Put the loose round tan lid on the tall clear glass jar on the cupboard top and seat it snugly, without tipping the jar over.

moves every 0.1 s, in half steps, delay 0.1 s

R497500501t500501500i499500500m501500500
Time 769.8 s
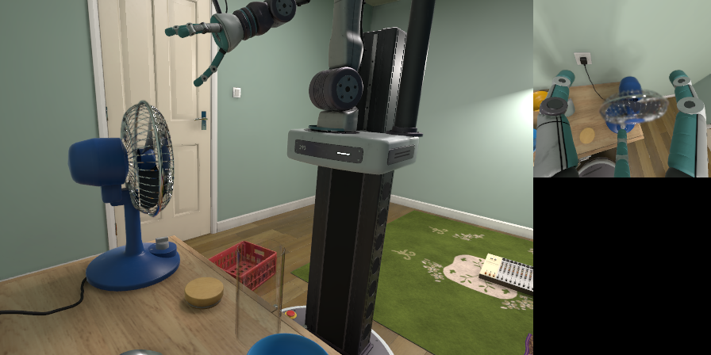C513 R457474409418546465476527593119t500431623i559534623m441534623e546414447

R500504496502498496500t500511500i490494500m510494500
R505508489506494492500t500506502i494496503m506496503
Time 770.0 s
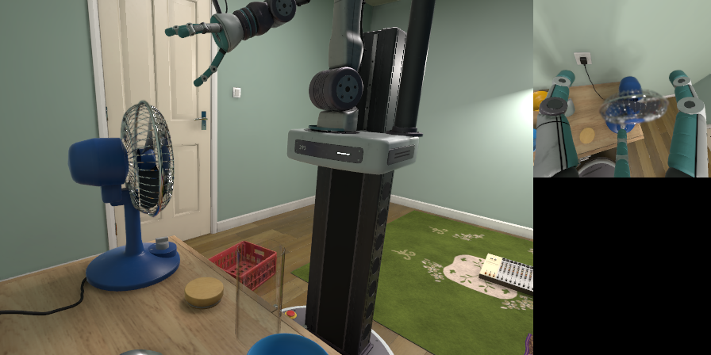C513 R457474409419547465476527593118t500434624i557533624m443533624e546414447

R516520477512488484500t500515503i480489504m520489504
R528532462518482478500t500501499i498499499m502499499
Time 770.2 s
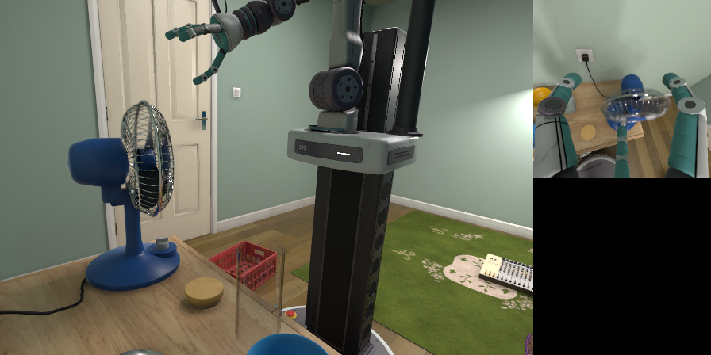C513 R459476407422552464474525593104t500440625i551529626m449529626e546414447

R537550449520476472500t500499498i502501497m498501497
R543568441523472471500t500497498i506503497m494503497
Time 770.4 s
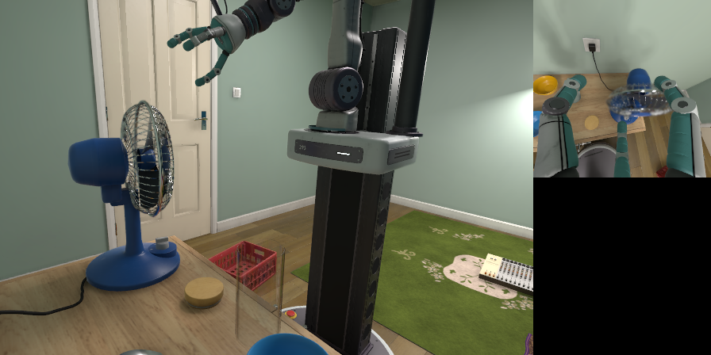C513 R463480402430561463469521593099t500442624i547527625m453527625e544414446

R541584440523472471500t500501500i502501499m498501499
R537594443524474474500t500514501i482490501m518490501
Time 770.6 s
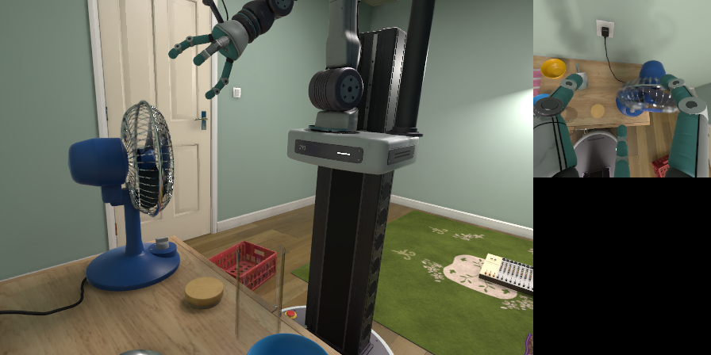C513 R467489396440571462462517591103t500441624i550529624m450529624e539414443

R531600451524476474500t500503500i500500499m500500499
R525604459524480474500t500509500i491495501m509495501
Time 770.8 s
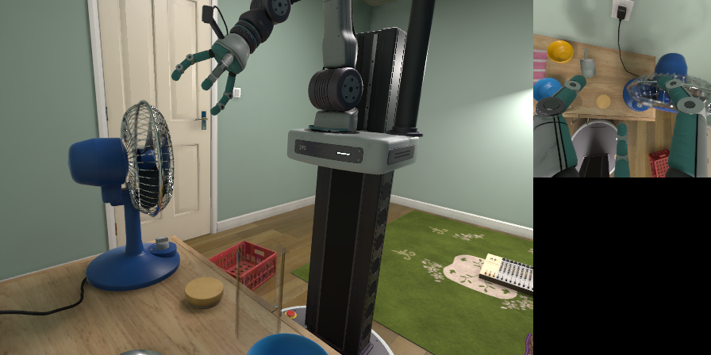C513 R470499391450579463456513589085t500449624i542524625m458524625e532415437

R519608467526482475500t500494498i508505498m492505498
R512610475525486477500t500495499
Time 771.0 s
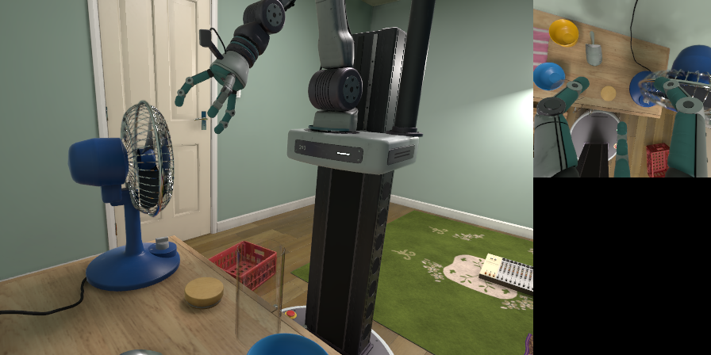C513 R472510388460586468451510587087t500449624i543525625m457525625e524418430

R507612481525488477500
R502612487525490477500
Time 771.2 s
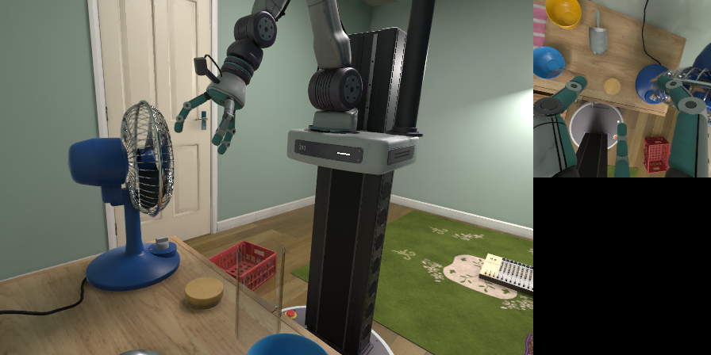C513 R473521386469591474448507585098t500444623i548528623m452528623e516422423

R499614493525492477500t500499500
R496614496525494477500
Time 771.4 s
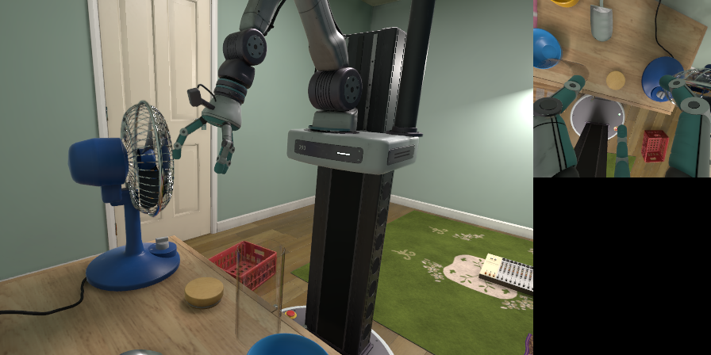C513 R473533385477595481446504584100t500443623i549528623m451528623e508429416

R494614499524494474500
R492614503524494474500
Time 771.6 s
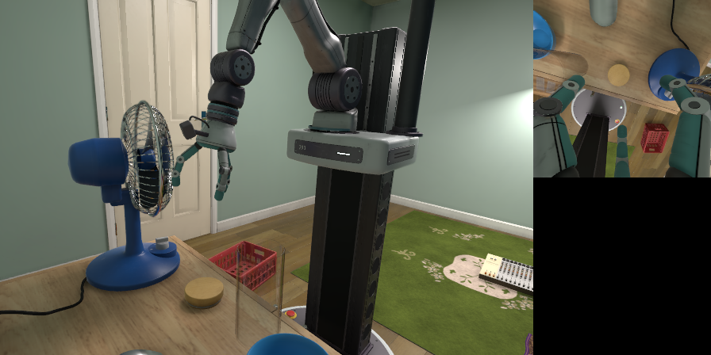C513 R473544385487598489445502583101t500443623i549528623m451528623e501438409

R491614504520496478500
R490614506515498483500
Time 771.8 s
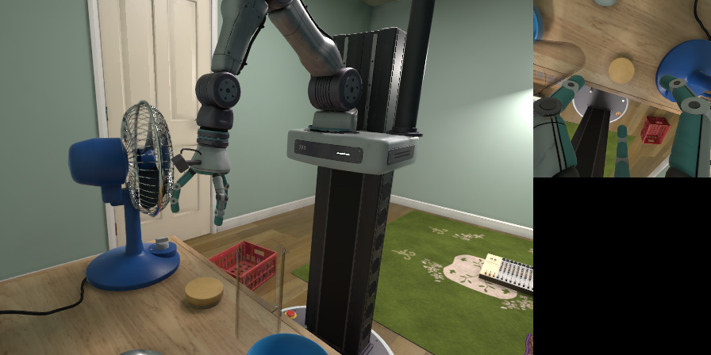C513 R472556385495600496443500582101t500443623i549529623m451529623e495448405

R492606507509500491500
R495596506
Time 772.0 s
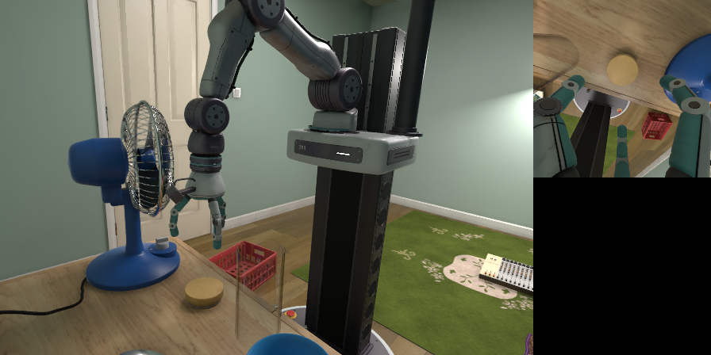C513 R471567386500600500443500582101t500443623i549529623m451529623e491459402

R497578505500502500500
R498558504
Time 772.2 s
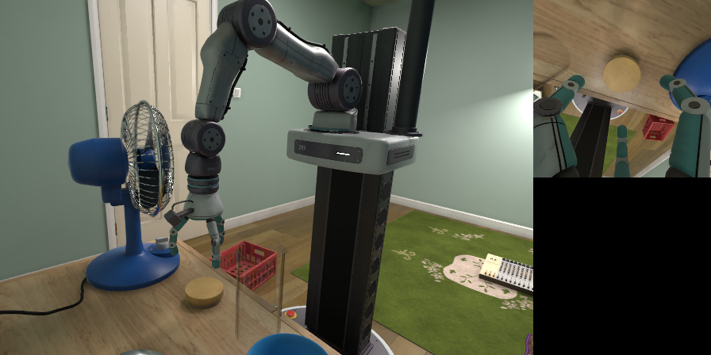C513 R471576386500600500444500583101t500443623i549529623m451529623e488466400

R499536502
R501516503
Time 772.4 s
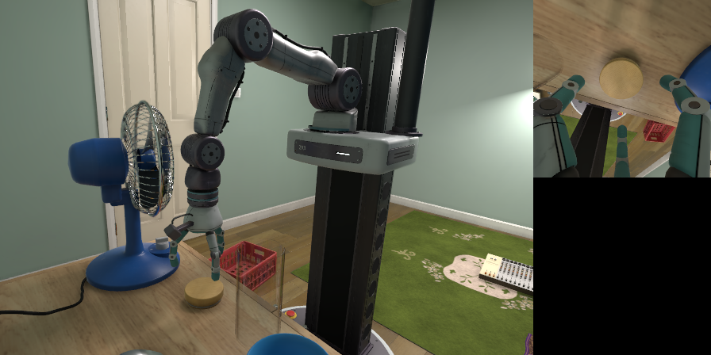C513 R471580386500600500444500583101t500443623i549529623m451529623e487470400

R501504503
hold
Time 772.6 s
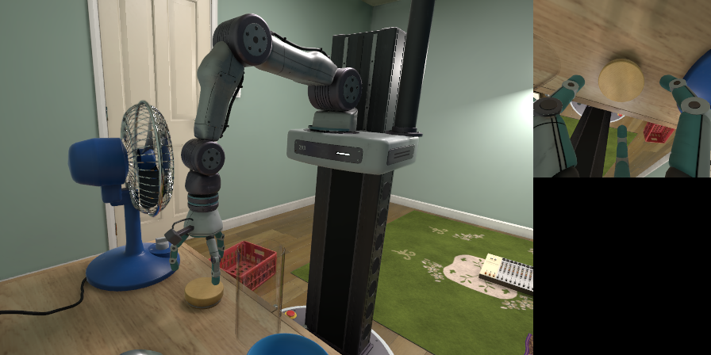C513 R471581386500600500444500583101t500443623i549529623m451529623e487470400

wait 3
R499498502
hold
hold
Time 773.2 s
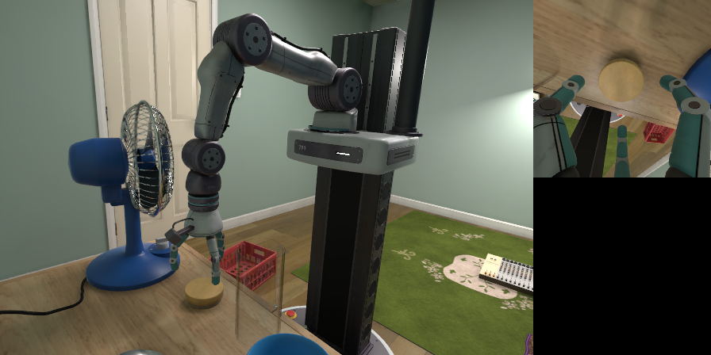C513 R471581386500600500444500583101t500443623i549529623m451529623e487470400

R499504502
R499514502
R500528500
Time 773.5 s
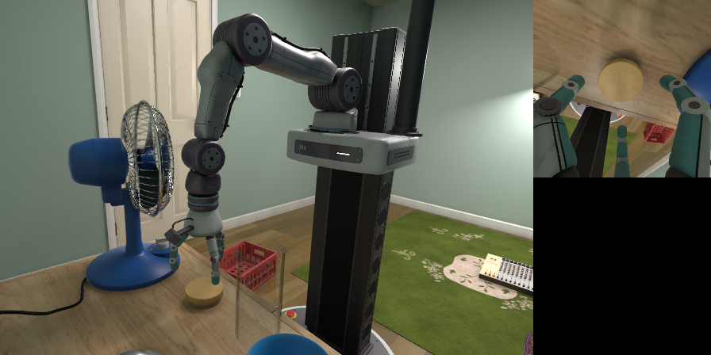C513 R471581386500600500444500583101t500443623i549529623m451529623e487471400

R501540498500498500500t500506500i495497500m505497500
R501542498
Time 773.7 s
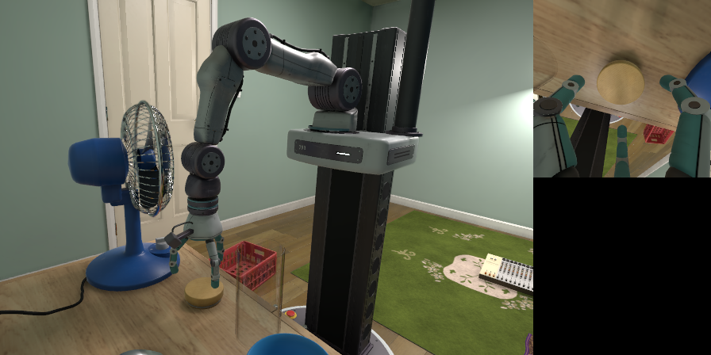C513 R471585386500600500444500583101t500443623i549528623m451528623e487475399

R502540501i495497500m505497500
R501530503i495497500m505497500
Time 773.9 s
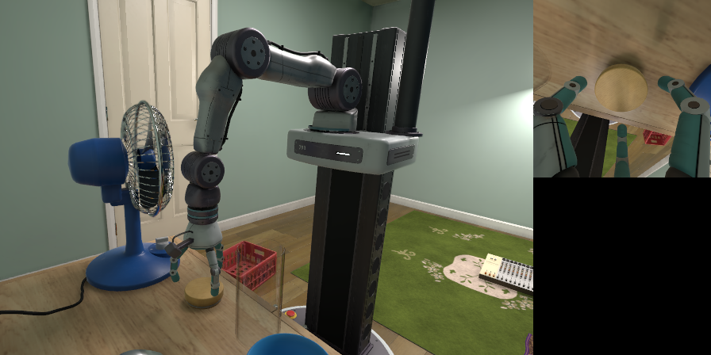C513 R471589386500600500443500582091t500448623i546526623m454526623e486479398

R499520502i495497500m505497500
R499510502t500501500i495497500m505497500
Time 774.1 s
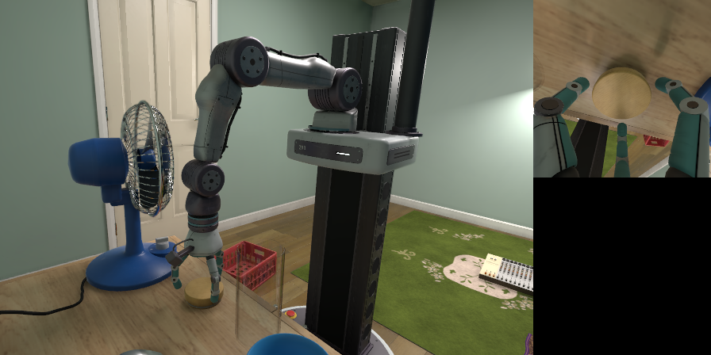C513 R471592386500600500443500582087t500449623i543525623m457525623e486482398

Rt500503500i495497500m505497500
R501502503t500504500i495497500m505497500
